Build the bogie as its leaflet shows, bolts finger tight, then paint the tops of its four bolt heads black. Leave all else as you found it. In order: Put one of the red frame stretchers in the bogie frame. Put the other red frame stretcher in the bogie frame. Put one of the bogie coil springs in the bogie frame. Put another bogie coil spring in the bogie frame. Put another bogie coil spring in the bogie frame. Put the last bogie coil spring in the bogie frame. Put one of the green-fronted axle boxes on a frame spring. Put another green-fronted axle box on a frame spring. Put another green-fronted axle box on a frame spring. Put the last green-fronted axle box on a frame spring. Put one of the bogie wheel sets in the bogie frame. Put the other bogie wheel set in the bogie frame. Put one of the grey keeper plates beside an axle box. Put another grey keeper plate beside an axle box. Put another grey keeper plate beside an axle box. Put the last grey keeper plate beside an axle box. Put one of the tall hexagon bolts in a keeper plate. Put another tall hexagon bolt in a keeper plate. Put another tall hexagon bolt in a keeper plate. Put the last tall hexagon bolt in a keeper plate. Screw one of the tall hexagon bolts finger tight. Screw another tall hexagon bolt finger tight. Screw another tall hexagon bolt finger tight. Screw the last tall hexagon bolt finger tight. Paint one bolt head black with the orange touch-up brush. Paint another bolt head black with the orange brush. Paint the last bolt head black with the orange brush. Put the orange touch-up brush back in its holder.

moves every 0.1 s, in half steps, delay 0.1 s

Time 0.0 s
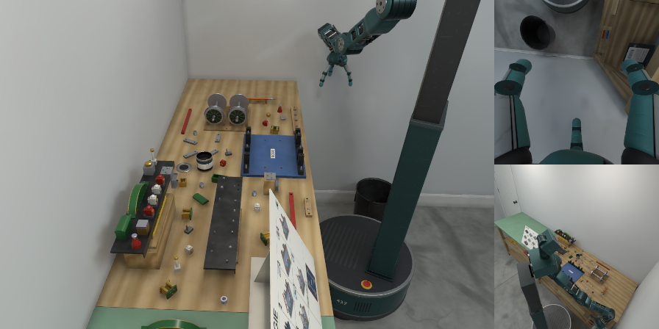C536 R614699711500600500411500546148t500416653i573542653m427542653e612634655

hold
E509499
E533496
E567493
E602489
E626486
E636485
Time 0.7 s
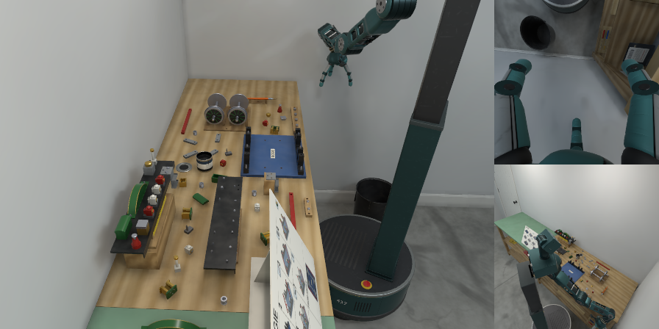C536 R614699711500600500411500546148t500416653i573542653m427542653e612634655

E628486
E605488
E569492
hold
hold
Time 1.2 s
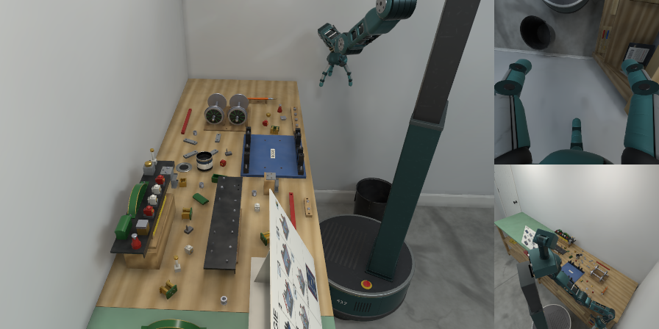C536 R614699711500600500411500546148t500416653i573542653m427542653e612634655

hold
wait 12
Rt500502500i499499500m501499500
Rt500507500i494497500m506497500
Rt500512500i490494500m510494500
Rt500511500i490494500m510494500
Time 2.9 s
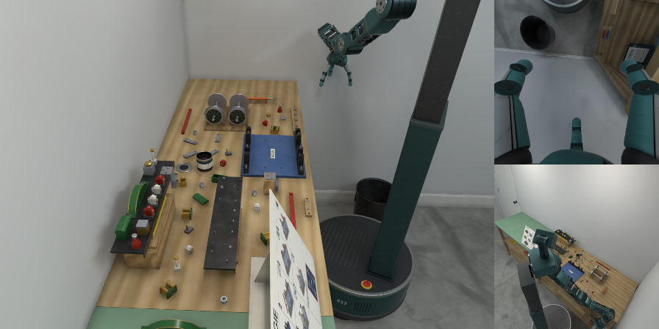C536 R614699711500600500411500546146t500419653i570541653m430541653e612634655

Rt500508500i491495500m509495500
Rt500505500i491495500m509495500
Rt500504500i491495500m509495500
Rt500506500i491495500m509495500
Rt500507500i491495500m509495500
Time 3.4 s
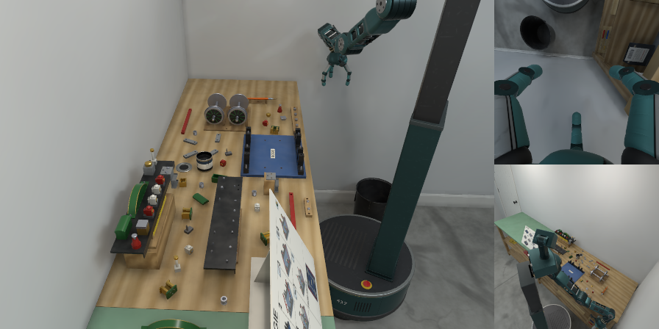C536 R614699711500600500411500546110t500433653i554531653m446531653e612634655

Rt500508500i490494500m510494500
Rt500508500i490494500m510494500
Rt500508499i490494497m510494497
Rt500508500i490494492m510494492
Rt500508500i490494488m510494488
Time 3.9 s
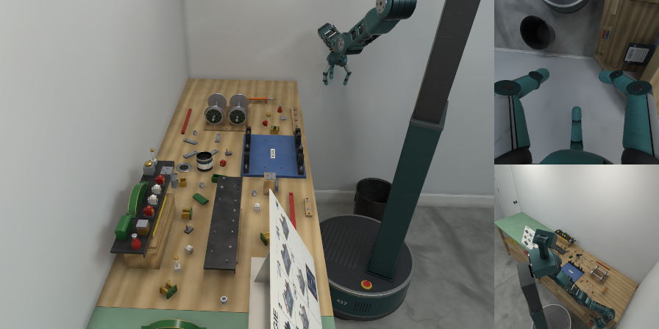C536 R614699711500600500411500546083t500444653i540523652m460523652e612634655

Rt500511498i489494487m511494487
Rt500512492i491495491m509495491
Rt500512489i497498496m503498496
Rt500512487i498499499m502499499
Rt500511491i498499499m502499499
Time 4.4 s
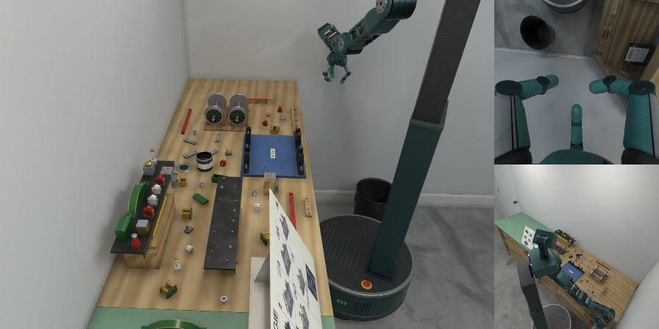C536 R614699711500600500411500546048t500462645i526515637m474515637e612634655

Rt500506500i493496497m507496497
Rt500493506i499499500m501499500
Rt500497500
Rt500502495
hold
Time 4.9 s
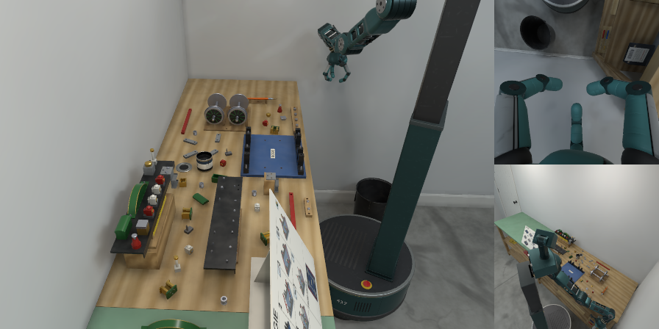C536 R614699711500600500411500546041t500466642i523513636m477513636e612634655

Rt500504498
hold
hold
R500500500504500500500
R500502500506500500500
R500502500
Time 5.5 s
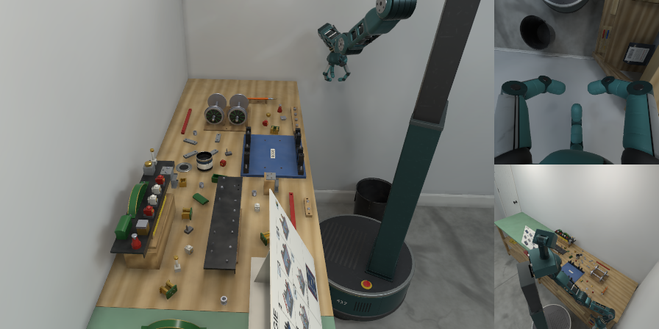C536 R614699711500600501411500546038t500472637i524514637m476514637e612635654

hold
hold
hold
B501500502
B504500512
B509500529
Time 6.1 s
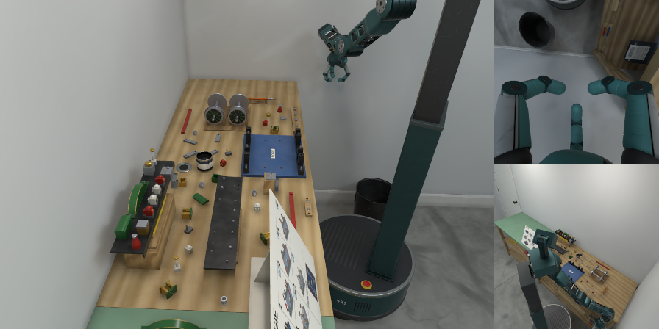C536 R614699711500600503411499546038t500472637i524514637m476514637e612636653

R496500500 B514501547
B518501561
R492502498 B521501569
B522502573
R499500497 B522502574
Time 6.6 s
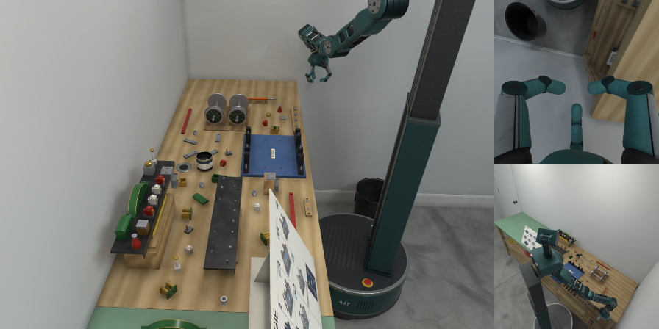C536 R581700706499600503404499528038t500472637i524514637m476514637e588636648

B521501569
B518501557
B514501546
B509500531
R504498501 B504500514
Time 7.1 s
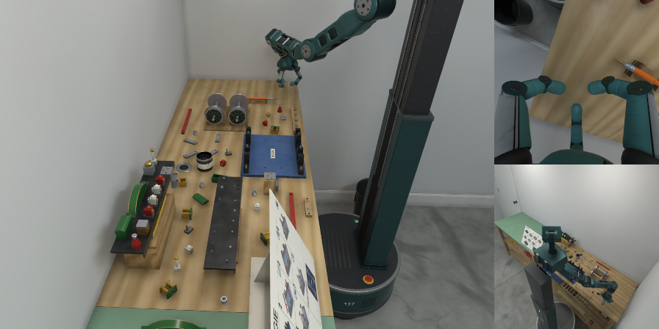C536 R549700694499600503400499508038t500472637i524514637m476514637e570636640

R506498503
hold
hold
R500500500
hold
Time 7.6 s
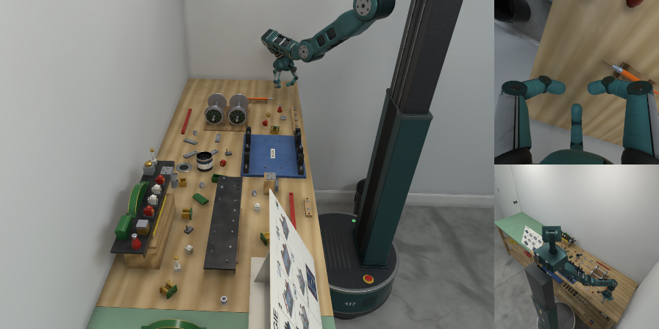C536 R546699693499600502400499506038t500472637i524514637m476514637e568636639

hold
hold
hold
R483506494511502506500i499499499m501499499
R463512485523506512500t500504498i494497497m506497497
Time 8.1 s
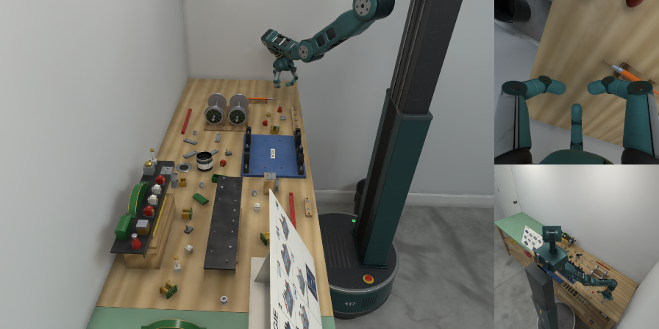C536 R546699693499600502400499506038t500472637i524514637m476514637e568636639

R445512473532508519500t500502500i498499500m502499500
R438506463539512526500t500503498i496498498m504498498
R440498450541514533500t500508496i491495495m509495495
R448488444538514536500t500501500i499499500m501499500
R458476440534514537500t500498502i503502503m497502503
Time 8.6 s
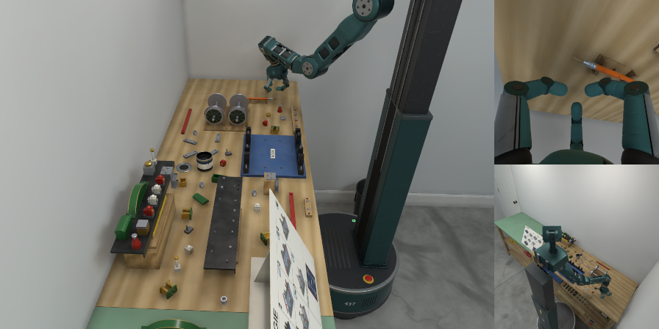C536 R533701687483594531403478511026t500477634i518510634m482510634e571649623

R467466435532514539500t500496503
R480456428528514543500
R491448422525514546500
R504438421522514545500
R505434417516514545500
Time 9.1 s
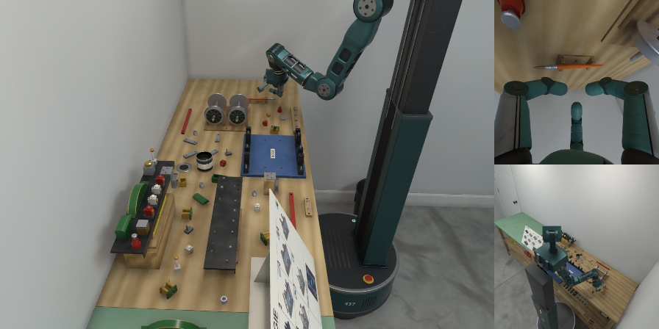C536 R525689668457568560421440512032t500476637i521512636m479512636e589662599

R480454414502510542500
R446482407490506538500
R429500404481502532500
R429502399478500527500
R439502395477498522500
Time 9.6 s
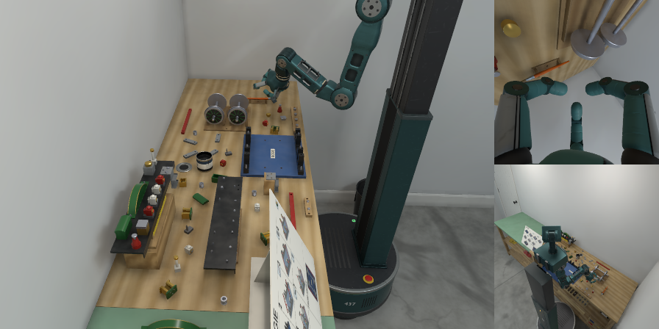C536 R515682645442553562446418520032t500475637i521512637m479512637e595664591

R446500391476494518500
R455500388476492515500
R459498386476490512500
R465500381476490510500
R472500382474488505500
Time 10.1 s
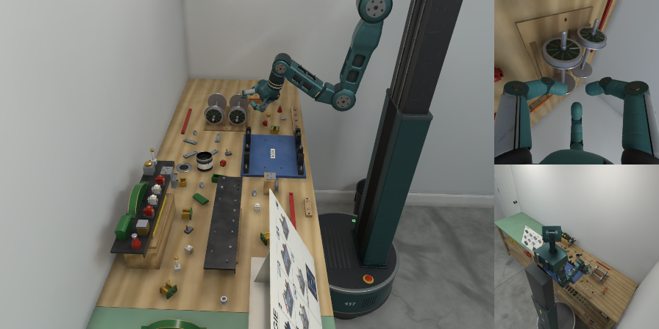C536 R503682619433555549456417534032t500475637i521512637m479512637e593664589

R479500381475488503500
R487498381475488500500
R496498378475486497500
R501498378473486495500
R508500380473486495500
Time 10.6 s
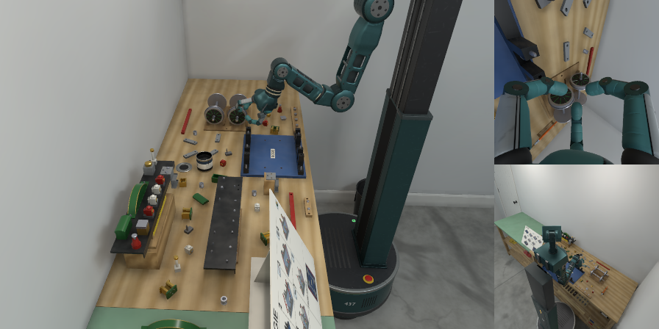C536 R498682584428563527453426548032t500475637i521512637m479512637e589663585

R518500381475488494500
R524500381473488493500
R531498383473488490500
R537498386473488487500
R544498387475490483500
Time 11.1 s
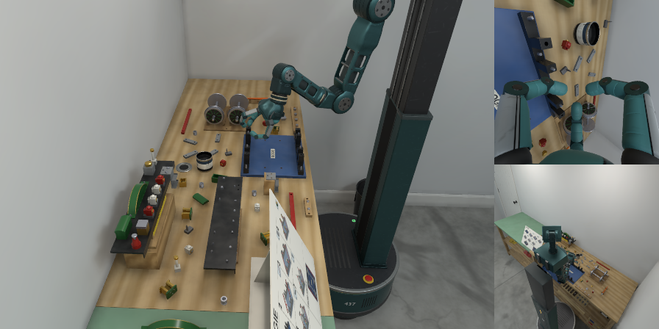C536 R503682556430571507445439557032t500475637i521512637m479512637e588663581

R549500390476492479500
R555500393476494476500
R562498397479498470500
R568498400482502464500
R573498403485506459500
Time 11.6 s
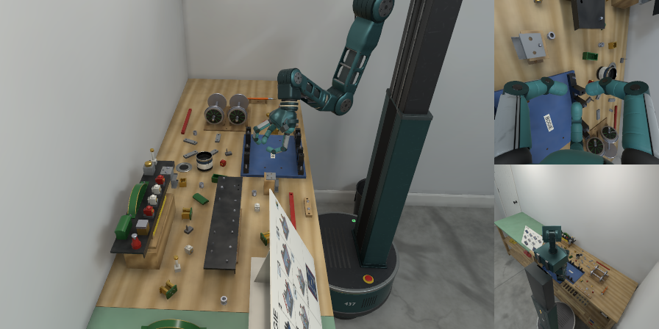C536 R517682527445582488432464564032t500475637i521512637m479512637e585661575

R576498409488512456500
R575498407493520453500
R566500405498528455500
R539506394502530462500
R514516386505530468500
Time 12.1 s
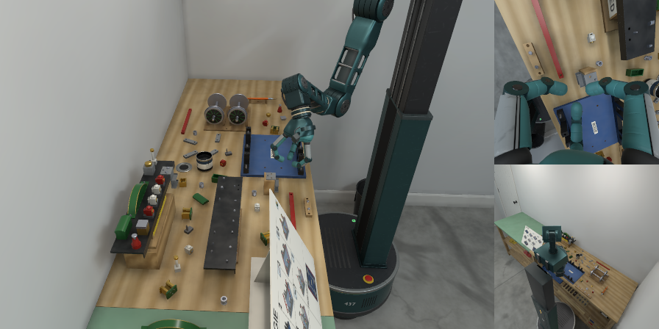C536 R536682503477596486435495576032t500475637i521512637m479512637e580657563

R498538390509528472500
R495562404513526476500
R495568441511518483500
R496558473509508492500
R497534494503502497500
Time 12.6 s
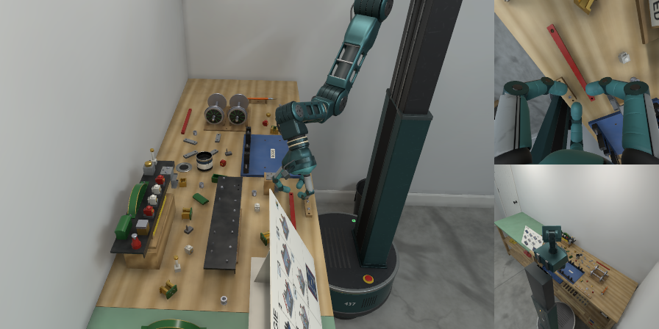C536 R538693478499600498454501589032t500475637i521512637m479512637e572646546

hold
hold
hold
hold
hold
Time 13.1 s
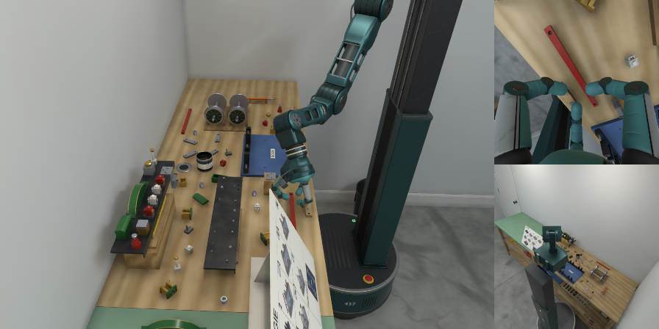C536 R538697477500600500454500589032t500475637i521512637m479512637e571645545

R500528503
R501554504
R503570506
R500564503501500501500
R499552501
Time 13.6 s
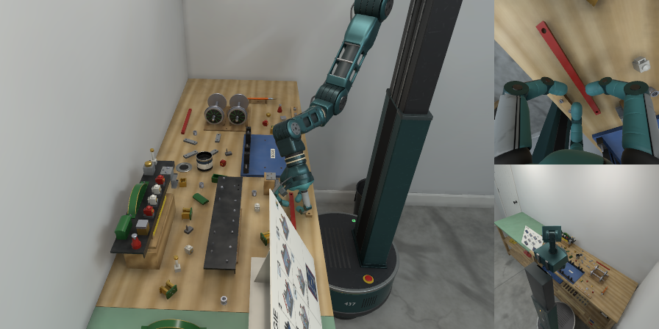C536 R538707478500600500454500589032t500475637i521512637m479512637e571645545

R500534500500500500500
R500520500
R496512501
R494512503
R493516501
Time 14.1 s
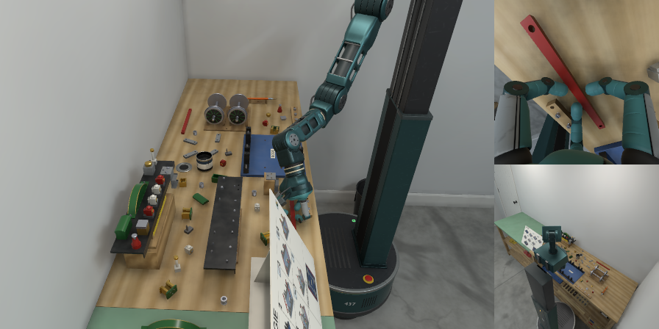C536 R538713478500600500454500589031t500476635i521512637m480512635e571644544

R491518503t500499502m499501502
R491518503t500502502i498499500m500500502
Rt500503502i496497500m502499502
Rt500498502
Ri496497500
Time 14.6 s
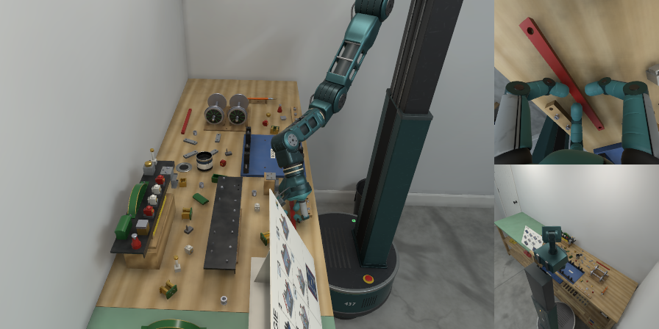C536 R537713478500600499454501589028t500479634i519511637m480512634e570643543

Ri496497500m502499502
Ri496497500m502499503
Ri495497500
Ri495497500
R496518501i495497500m502499503
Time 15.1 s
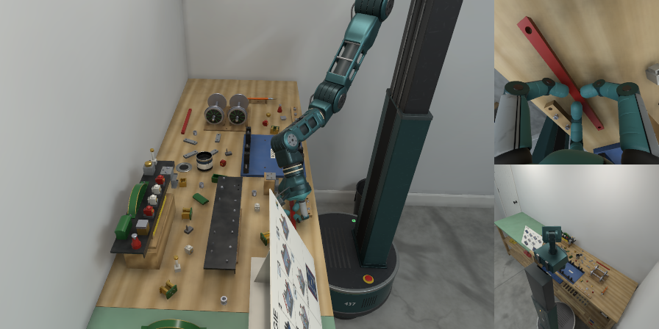C536 R537714478500600500455500589021t500478634i513507637m483510634e570643543

Ri495497500
Ri499500500
Rm501499503
Rm501499503
hold
Rm501499503
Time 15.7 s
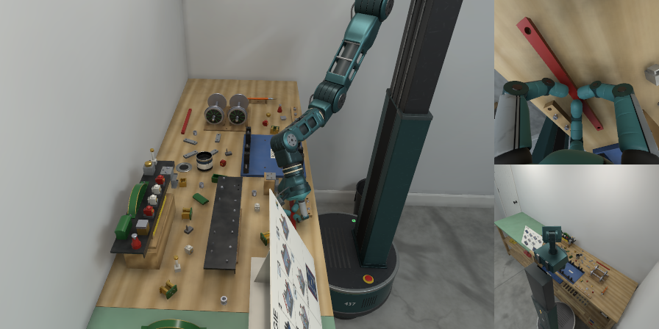C536 R537714478500600499454501589015t500477634i509505637m488507633e569643543

Rm501499503
hold
Rm501499503
Rm501499503
hold
Rm501499503
hold
Rm501499503
hold
Rm501499503
hold
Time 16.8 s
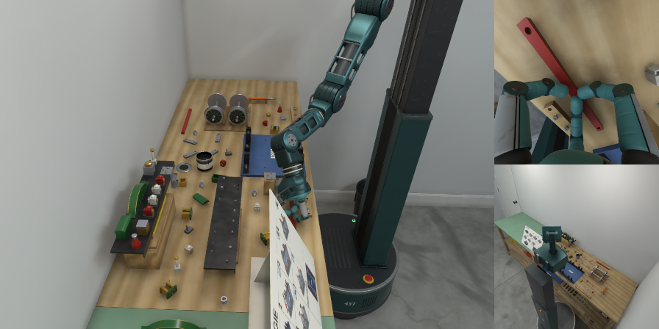C536 R537714478500600499454501589010t500478633i509505637m494504633e569643543

Rm501499503
hold
Rm501499503
Rt500501502i497498498m498501502
Rt500505501i493496495m502499500
Rt500508498i489494491m506497496
Rt500505500i491495494m505497498
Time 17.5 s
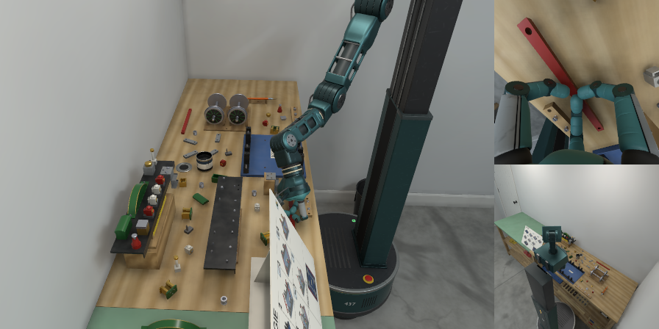C536 R536714478500600499455501589007t500481633i509505636m495503633e569643543

Rt500500502i494496497m502499501
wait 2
Ri495497497m500500501
Rt500495503i502501499m493504503
Rt500492504i509505500m486508504
Rt500491504i512507500m484510504
Rt500490505m483510505
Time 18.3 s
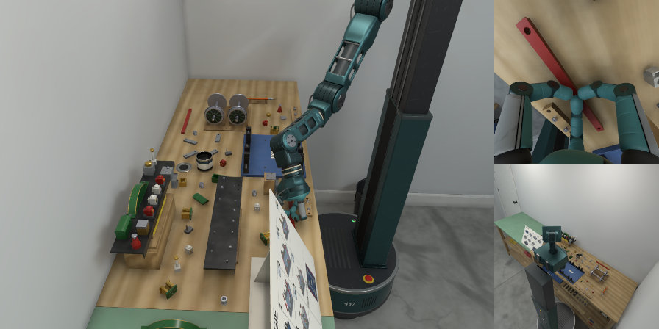C536 R536714478500600499455500589008t500484632i511507636m493504632e569643543

R504514504t500490506i505503501m484509506
Rt500490506m486508506
Rt500491506m488507506
R504512504t500491506m490506506
R504504504t500492507m491505507
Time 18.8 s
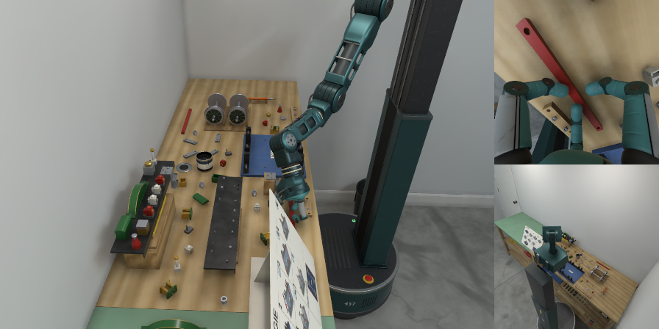C536 R536714478500600499455501589032t500477634i521512637m478513634e569643543

R504482504t500496504i499500499m494504504
R506454503t500503500i496498498m502499500
R503428500t500509495i493496496m509495495
R501416499t500511493i491495494m513492492
R501434501t500499500i503502501m503498500
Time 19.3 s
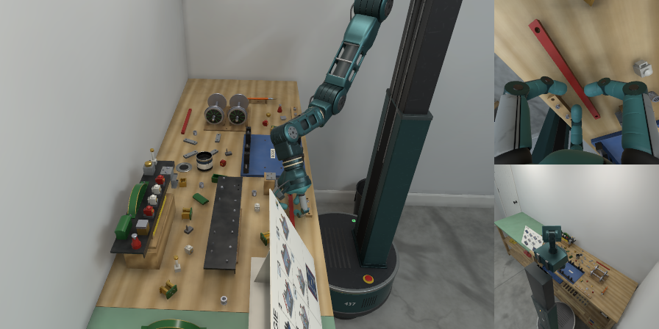C536 R536705478500600500455500589031t500477636i518510635m476514636e571645545

R500466500i506504504
Ri507504504
hold
hold
R501518501
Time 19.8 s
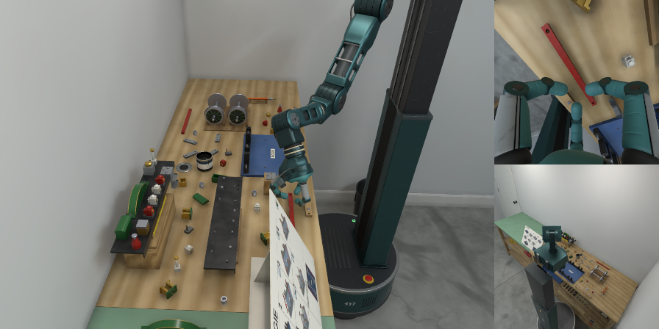C536 R537697478500600500455500589031t500476636i521512636m480512636e570644544

R503536500
R503548500
R503548497
R503548497
R503546497
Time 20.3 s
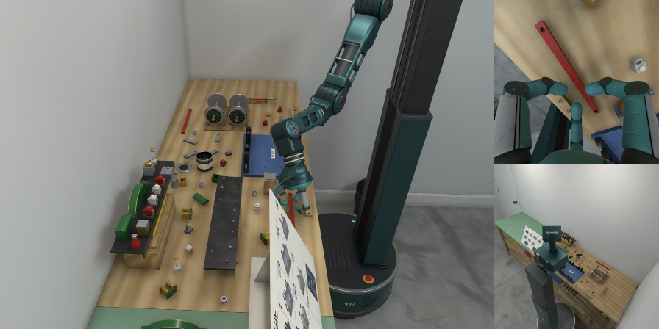C536 R537705478500600501455500589031t500476636i521512636m480512636e571644544

R500538500
R500530500
R497518500
R497510500
R494510500m499501502
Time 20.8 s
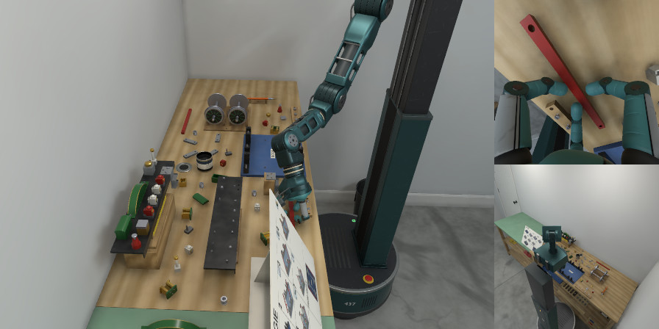C536 R537713478500600500455500589031t500476636i521512636m480512635e570643543

R492512500
R492514500m498501503
R493516501i498499500m499500504
Ri496498500m501499503
hold
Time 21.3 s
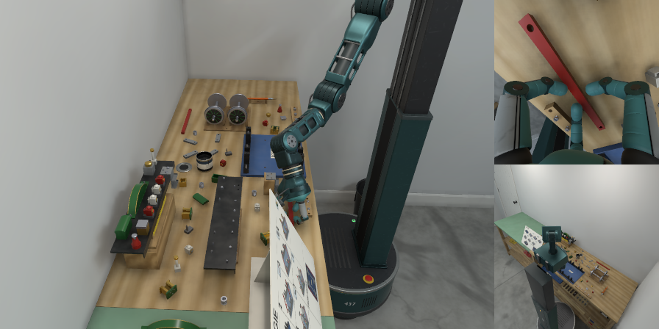C536 R537714477500600500455500589031t500475636i521512636m480511633e569642542

Ri496498500
Ri496498500m501500504
Ri496498500
Ri496498500
Ri496498500m500500504
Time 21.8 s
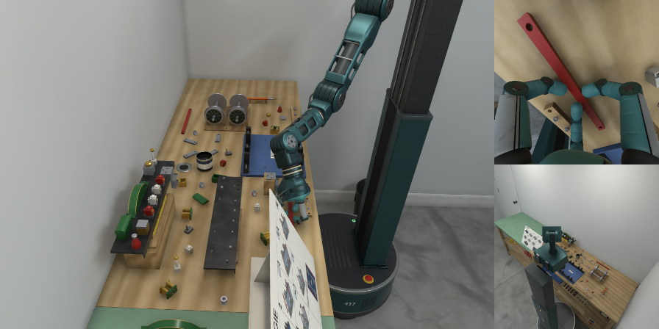C536 R537714478500600500455500589024t500475636i515508636m483510632e569642542

Ri496498500m500500504
Ri500500499
Ri500500499
Rm500500504
hold
Rt500504499i497499498m498501503
Rt500507497i493496496m502499501
Rt500510495i490494493m506497498
Rt500510495
Ri490494493m504498500
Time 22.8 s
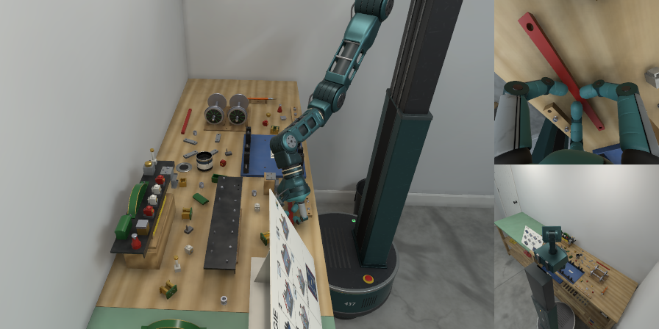C536 R536714477500600500454500589019t500477636i513507635m487507631e569642542

Ri490494494m500500502
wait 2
Rt500504498i495497497m499500501
Rt500499500i499500500m500500499
Ri501500500m499501500
Rt500498500i502501500
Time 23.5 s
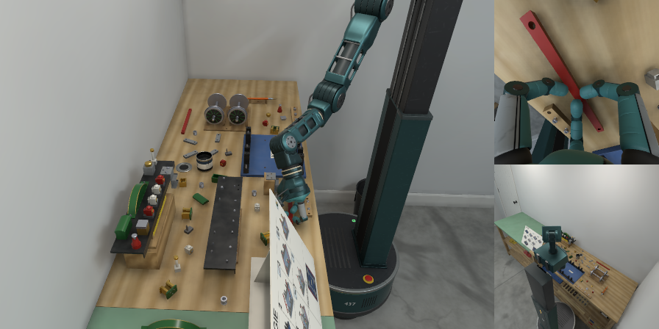C536 R536715477500600500454500589017t500477636i513507635m490506629e569642542

Rt500497500i502501500m497502502
Rt500497500i503501500m496502503
Rt500497500m495503504
Rt500495500i506504501m488507509
Rt500498500m489506509
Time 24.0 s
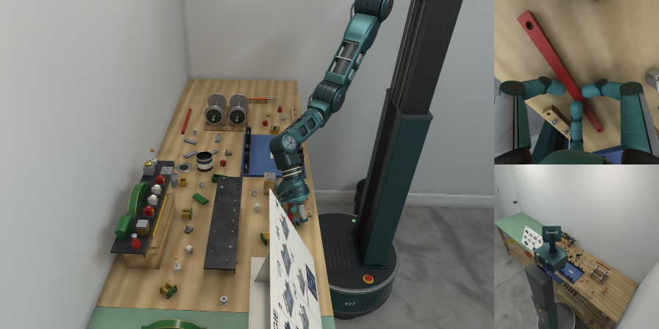C536 R536715477500600500455500589025t500471636i517510636m488507628e569642542

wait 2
Rm493504507
Rt500501500
Rt500498501i498499499m495503506
Rt500501500i494497497m499501504
Rt500504498i490494494m502499501
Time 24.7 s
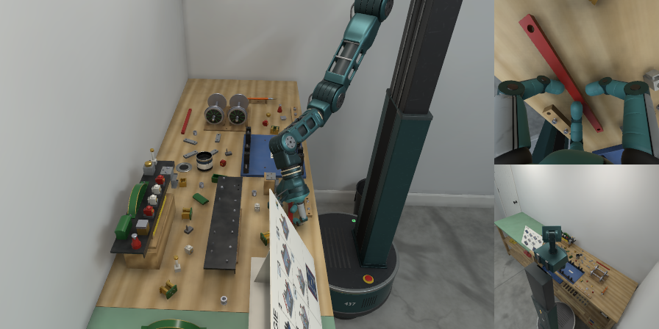C536 R536714477500600500455500589030t500470637i520512636m486508630e568641542

R501504504t500506497i491495494m503498501
R500494503t500505497i494497497
R499472501t500505499i498499501m501500503
R500444500t500503500i498499502m502499503
R500424500t500499503i510506505m490506505
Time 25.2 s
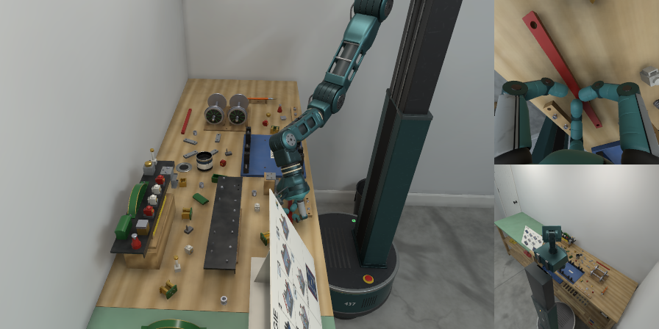C536 R536709477500600500455500589015t500478634i511506632m489506632e570643544

R501416501
R501434501m491505503
R500468500
R500494500
hold
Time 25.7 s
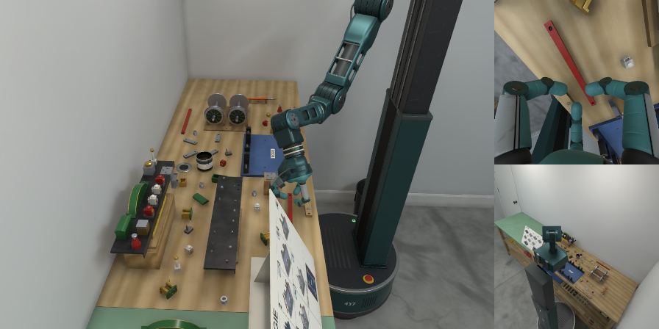C536 R536697478500600500455500589031t500476636i521512636m479512636e570644544

hold
R501518499500502500500t500497500i503502500m497502500
R501536499
R501548499500504500500
R501546496
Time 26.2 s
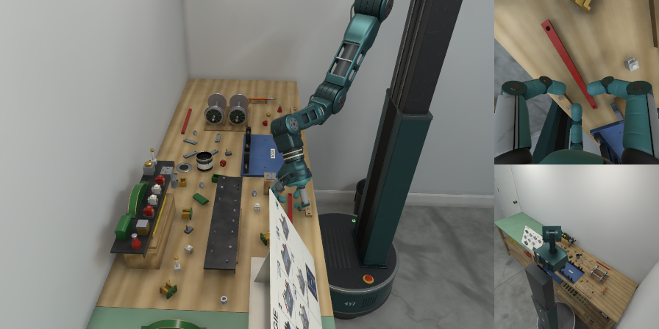C536 R536701478500600501456500590037t500473636i523513636m477513636e570644544

R503546497497504500500
R503544497497504500500
R501542501
R500536500
R500526500
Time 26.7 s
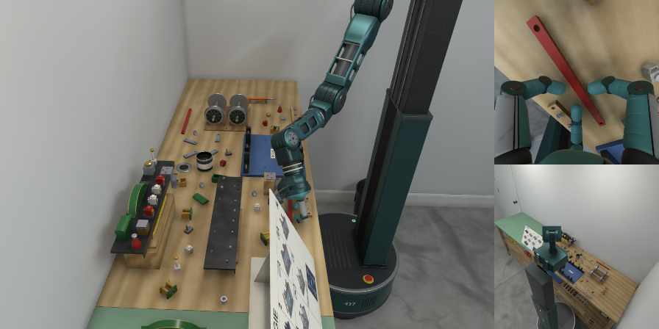C536 R537712477500600499458501591038t500473636i524514636m476514637e570643544

R500516500
R500508500
hold
hold
Rt500504500i498499500m502499500
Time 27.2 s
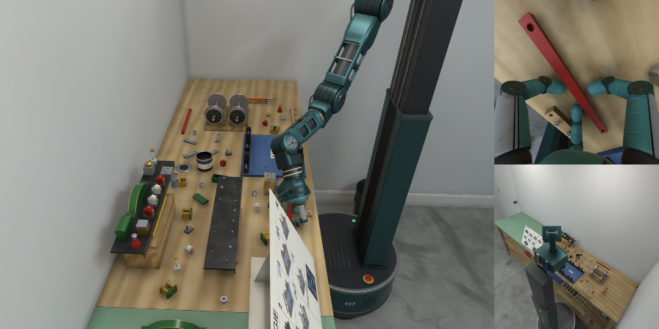C536 R537715477500600499458501591038t500473636i524514636m476514636e570643543

Rt500506500i496498500m504498500
hold
Rt500504500i496498500m504498500
Ri496498500m504498500
Rt500502500
